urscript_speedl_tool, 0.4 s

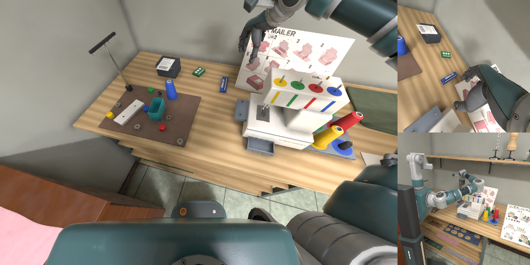R 180 273 508, 0 100 0, -24 0 97, 61, tips 15 9 125, 23 85 126, 6 85 125, -10 40 66, -21 39 59. Base. Head 0 59. Camera 542, 0 86 52, 100 0 0

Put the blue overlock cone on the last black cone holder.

speedl(in_tool([0.215, 0.086, 0.051, 0.00, 0.00, -0.01]), a=5)
rq_move(92)
set_thumb([0.000, 0.000, 0.000])
set_index([0.000, 0.000, 0.000])
set_middle([0.000, 0.000, 0.000])
set_ring([0.000, 0.000, 0.000])
set_little([0.000, 0.000, 0.000])
set_base([0.000, 0.000, 0.000])
set_head([0.00, 0.00])
